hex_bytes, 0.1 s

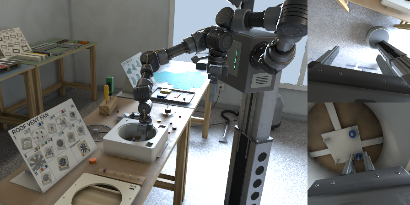R -24 860 1545, 0 100 0, 31 0 95, 26. L 249 422 1157, 0 100 0, 28 0 96, 110. Base. Camera 878, 1 38 93, 100 -3 0

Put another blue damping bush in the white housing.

80080078D800800800C2A800800800800800800000800800800
